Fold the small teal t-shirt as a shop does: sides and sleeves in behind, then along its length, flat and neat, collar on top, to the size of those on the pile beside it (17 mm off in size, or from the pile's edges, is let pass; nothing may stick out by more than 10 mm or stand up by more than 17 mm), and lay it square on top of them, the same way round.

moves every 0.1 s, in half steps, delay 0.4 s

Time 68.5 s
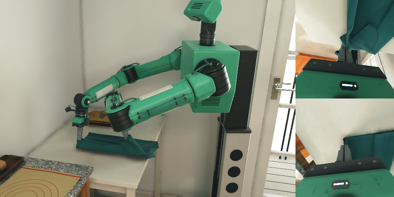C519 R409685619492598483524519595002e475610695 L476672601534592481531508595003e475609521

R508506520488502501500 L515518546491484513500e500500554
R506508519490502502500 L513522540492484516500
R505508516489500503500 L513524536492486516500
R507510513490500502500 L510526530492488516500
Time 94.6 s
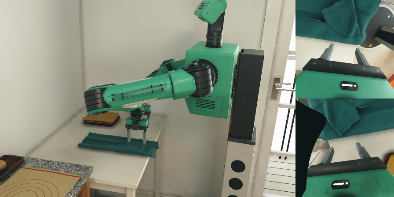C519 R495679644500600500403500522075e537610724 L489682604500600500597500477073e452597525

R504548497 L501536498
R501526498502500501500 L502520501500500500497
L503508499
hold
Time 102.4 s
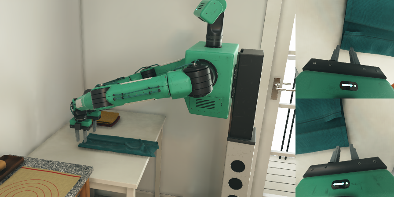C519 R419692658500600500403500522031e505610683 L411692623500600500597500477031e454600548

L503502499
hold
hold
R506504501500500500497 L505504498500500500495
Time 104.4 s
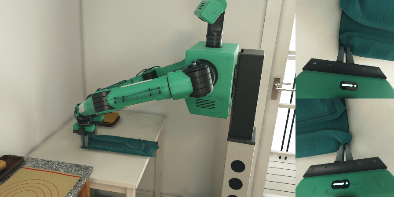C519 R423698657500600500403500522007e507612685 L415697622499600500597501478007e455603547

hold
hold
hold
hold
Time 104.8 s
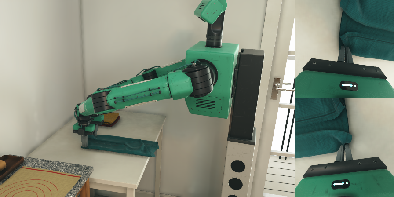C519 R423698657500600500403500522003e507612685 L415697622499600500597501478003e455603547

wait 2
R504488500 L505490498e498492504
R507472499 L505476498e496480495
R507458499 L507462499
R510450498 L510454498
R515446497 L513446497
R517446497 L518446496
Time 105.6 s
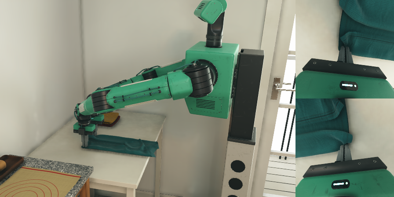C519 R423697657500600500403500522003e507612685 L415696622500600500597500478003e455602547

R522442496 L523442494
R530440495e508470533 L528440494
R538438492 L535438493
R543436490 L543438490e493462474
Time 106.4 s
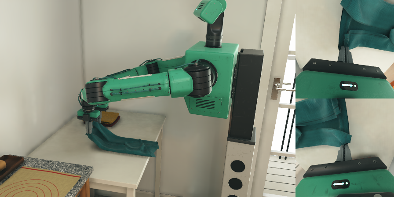C519 R432673655500600501403500522003e511600702 L424673620499600500597501478003e450587535

R557464489501500503500 L558464487501500503500e499478475
R557470489502500505500 L558470487502500505500e500484478
R553476489501500507500 L551476488503500508500e500484487
R548482489501500507500 L547480491503500508500
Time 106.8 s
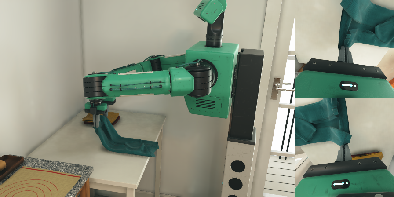C519 R443662653500600501403500522003e516596710 L435663617499600500597501478003e449580529

R540488491501500507500 L540486491501500507500
R530488493502500505500 L531490491502500505500
R521494495501500503500 L518496496501500503500
L508498497
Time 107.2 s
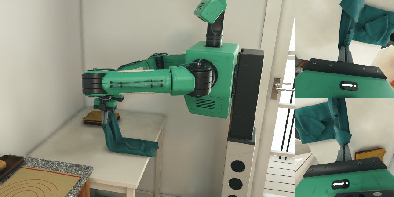C519 R454657650495600502403494523003e521595716 L446657615494600502597506478003e449576524

hold
hold
hold
hold
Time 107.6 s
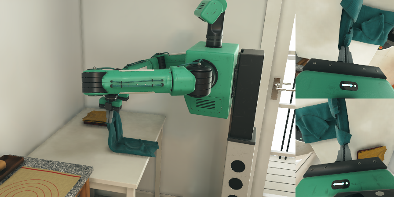C519 R459656649492600502403491523003e523594718 L450656614492600502597509478003e449575523

hold
R503498499 L503498499
R511496497501500503500 L513496497501500503500
R522494496502500505500 L522494496502500505500
R533494492501500507500 L532492494501500507500
R538494492501500507500 L536494491501500507500
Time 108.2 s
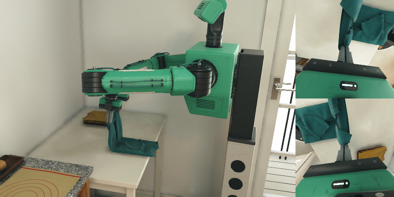C519 R459656649492600502403492523003e523594718 L451656614492600502597509478003e449575523

R543494490501500507500 L543496490501500507500
R547496491503500508500 L547498488502500510500
R551500488503500508500 L551500488502500510500
R554504487502500510500 L554502487502500510500e499496511
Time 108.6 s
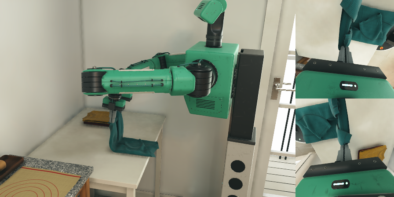C519 R463655648488599503403488523003e525594720 L455655613488599503597512478003e449575523

R558508487503500511500e518506514 L558506487501500512500e497500514
R560512488503500511500e511500505 L560510488503500513500e500510518
R560514488503500513500e517514506 L560516488503500513500
R561522486503500513500 L559522485503502513500
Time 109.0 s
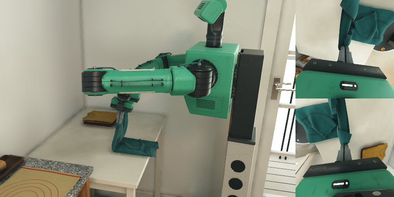C519 R474655646481598504405480522003e529596724 L466655610481598505596520478003e449574523

R559526485503500513500 L558524487503502513500
R556530486504498513500 L556530488503500513500
R553536489504500513500 L551536488503500515500
R548538489503500513500 L547538488503500515500
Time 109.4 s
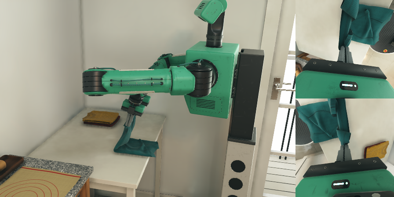C519 R487659643472596507407472522003e533599726 L478659608472596507593529478003e449578528

R541540490503500513500 L543540490503500513500
R539542490503500513500 L539542490503500513500
R533544492503500513500 L533542492503500511500e511542535
R529542492503500511500 L529540492503500511500
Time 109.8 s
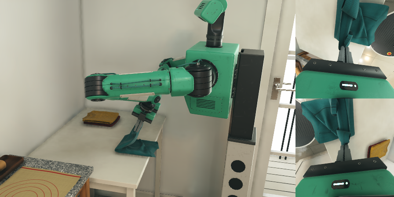C519 R496665641464593509409463521003e535605726 L488665606464593509590537479003e450584534

R523540494503500511500 L523540494502500510500
R519538494502500510500 L519540494502500510500
R513536496502500510500e510520494 L513536496502500510500
R511532497501500507500 L511532497503500508500
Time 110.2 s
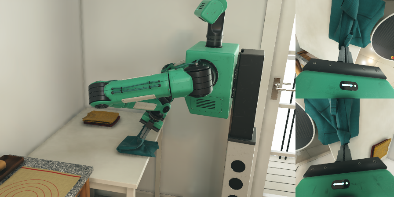C519 R504675639455589511413454520003e540615724 L496675604455589511587546480003e452596543

R508526497502500505500 L508526497501500507500
R508522497502500505500 L506522496
R505512498 L504512497501502503500
hold
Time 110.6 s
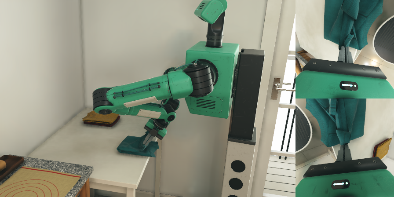C519 R507683638450586512417448520003e542620722 L499683603449585512583552481003e455604548

R501500498
hold
R501498498
hold
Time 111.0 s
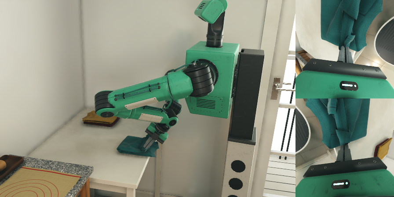C519 R508686638448584512418446519003e543622721 L500686603448584512582554481003e456606549

hold
R499498497 L501500498
hold
hold
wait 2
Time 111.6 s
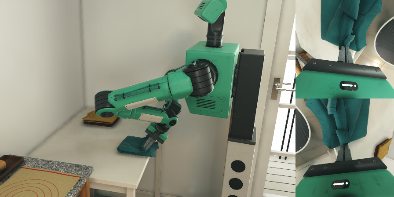C519 R508686638448584512418446519003e543622721 L500686603448584512582554481003e456606548

hold
Le508532471
L502498501e517564439
Le526578426
R501498498 Le534578430
L504500497e540576435
Le544572440
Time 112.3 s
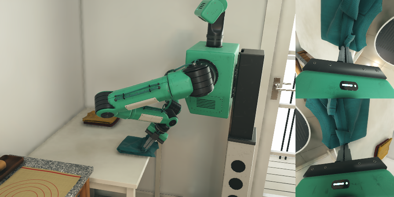C519 R508686638448584512418446519003e543622721 L500686603448584512582554481003e457609546

Le550568442
Le554568447
Le558564451
L502498501e563562456
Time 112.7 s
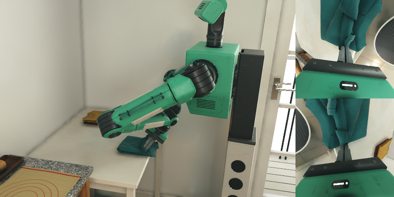C519 R508686638448584512418446519003e543623721 L500686603448584512582554481003e463625532

L504498502e567558460
Le570556464
Le573554467
Le575552471
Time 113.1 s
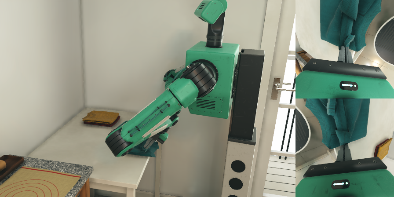C519 R508686638448584512418446519003e543622721 L499686603448584512582554481003e478643518

Le580548476
L504498502e584546480
Le586542485
L503498499500500500500e589540489
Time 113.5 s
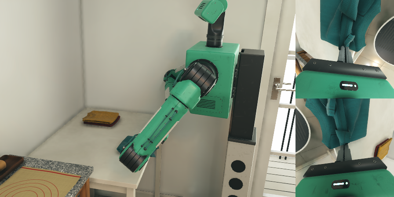C519 R508686638448584512418446519003e543622721 L500686603448584512582554481003e494654512

L502498501e593536494
L502498501502500501500e596532497
Le597528503
L502498501e601524509
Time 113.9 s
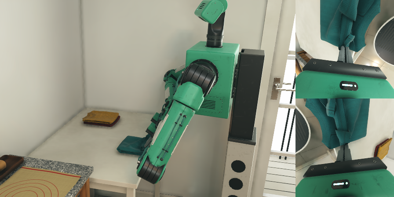C519 R508686638448584512418446519003e543622721 L500686603447584512582554481003e512663508

Le605520515
Le605514520
L503498499e601510522
R503500499500500504500 L504498500502500505500e568504512
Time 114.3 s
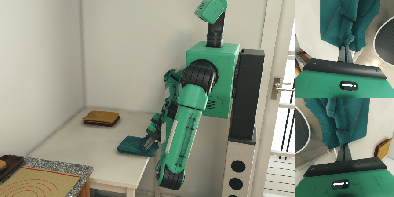C519 R508686638448584512418446519003e543622721 L499686603448584512582554481003e533669508

R505500498503500508500 L505500498503500508500e531500496
R506502496503500511500 L506502496503500513500
R506502496504500513500 L506504496502500514500
R508504497505500516500 L508504497503500515500
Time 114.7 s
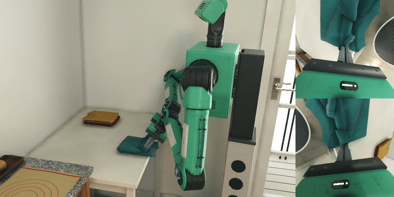C519 R508686638448584512418446519003e543623721 L500686603448584512582554481003e552671512

R510504498504500518500 L510504498505500516500
R511506497503500520500 L511504497506500519500
R509504496505500521500 L510504498505500521500
R508506497505500521500 L508506497505500521500
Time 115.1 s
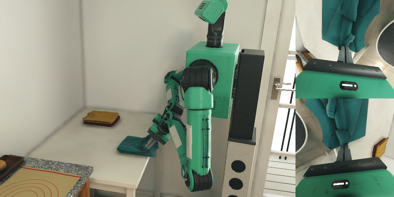C519 R509687638442580514422440518003e544625720 L500687602441580513578560482003e554671509

R508506497504500522500 L508506497505502521500
R508508497504498522500e518524491 L508506497504502522500
R508508497505500521500e531532491 L508506497504500522500
R507508499505500521500e537532494 L506506496505498521500
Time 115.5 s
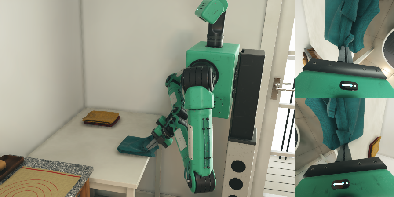C519 R511688637430570517432428516003e546630718 L502688602430570516568572485002e556669504

R507506499503500520500e535528493 L506506496504500518500
R505506498503500517500e528522494 L506508496505500516500
R504506497503500515500e526520493 L505506498503500515500
R504506497504500513500e525518495 L505506498503500513500
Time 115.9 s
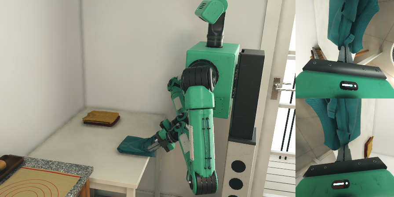C519 R512690637422559518442420513002e550635716 L503689602421559518557581486002e557668500

R505504498503500511500e524516497 L503502499503500511500
L503502499
hold
hold
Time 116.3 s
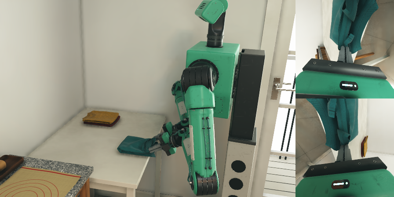C519 R513691637415549520453413511002e556640715 L505691602415548520547588489002e557667498

L501498498499500502500
hold
hold
hold
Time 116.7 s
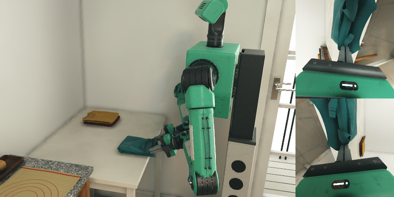C519 R513692637413544521457410510002e560642714 L505692602413544520543590490002e557667498

hold
hold
R500500500
hold
R503500499
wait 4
R500496500499500502511 L501498498500500500511
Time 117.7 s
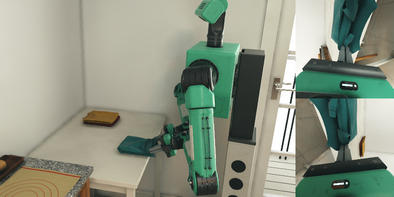C519 R513692637413544521457410510002e560642714 L505692602412544520542590490002e557667498

R501494498499500502515 L503496499500500500515
R508494497500500500500e513504502 L508494497
R515494497e524510501 L515492497
R522492496e529512501 L522492493
R526490493500500500506e527512500 L526490493500500500506
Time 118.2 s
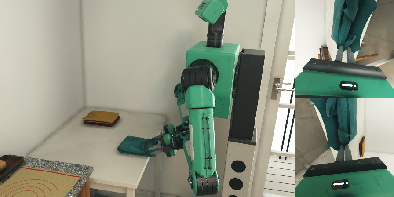C519 R513692637413544520457410510014e560642714 L505692601412544520542590490017e557667498

R529486492e525510499 L529486492
R529484492500500500506e530510499 L529484492500500500506
R529482492e530510499 L526480493
R525480495501500503506e531510500 L523480494500500500506
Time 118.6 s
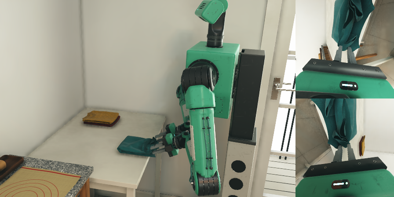C519 R517691636413545520457410510023e565644714 L509690601412544520543590490023e559667497

R518480496e522506500 L518482496
R511484497 L513484497
R505490498500500500500 L505490498
hold
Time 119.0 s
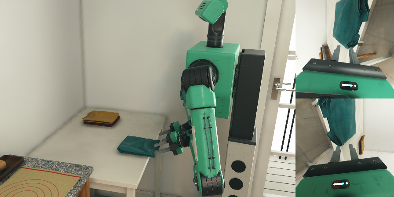C519 R522687635413544520457410510035e571646714 L514686599413544520543590490035e563666496

L501498498
hold
hold
hold
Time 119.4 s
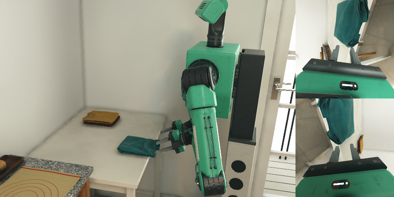C519 R524685635413544520457410510035e573647714 L516684599413544520543590490035e564666495

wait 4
R502500496500500500508 L503500499502500501508
R505504496501500503500e511508497 L505506498503500504500
R508510493501500507514e520512492 L507512499501500507514
R508518493503500511500e517514488 L509518500502500510500
R506524492503500513513 L509522500503500513513
R502526492504500513500 L504528500503500515500
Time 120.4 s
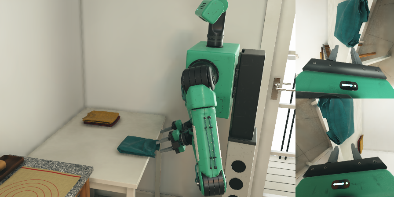C519 R524685634412544520457410510043e573647714 L516684599412543520542590490043e564666495

R501528494504500513510e515518483 L500530500503500515510
R498528495502500514500e514516485 L497528501504500513500
R496526495503500513506e507512486 L496526503503500511506
R490520497503500511500 L494522504502500510500
